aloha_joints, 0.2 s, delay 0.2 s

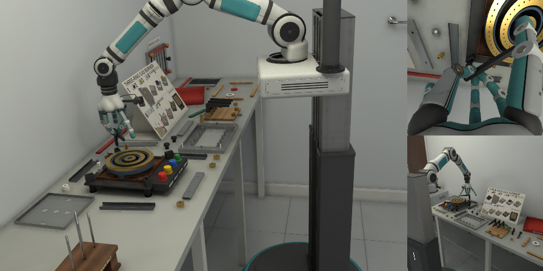R joints -6 57 74 0 49 -27, 708 66 149, 0 0 -100, 84 55 0, 4, tips 0 -10 146, 99 -33 140, 6 8 147, -6 8 146, -99 -32 140. Torso joints 869. Base. Camera 202 1596 735, 11 -92 -37, -99 -8 -8
[-0.101, 0.988, 1.295, -0.004, 0.853, -0.478, 0.03, 0.000, -0.010, 0.146, 0.099, -0.033, 0.140, 0.006, 0.008, 0.147, -0.006, 0.008, 0.146, -0.099, -0.032, 0.140, 0.869, 0.000, 0.000, 0.000]

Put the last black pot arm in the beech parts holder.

[-0.028, 0.823, 1.524, -0.002, 0.795, -0.631, 0.00, 0.000, 0.009, 0.133, 0.093, -0.030, 0.144, -0.004, -0.005, 0.136, 0.004, -0.005, 0.136, -0.092, -0.030, 0.144, 0.869, 0.000, 0.000, 0.000]
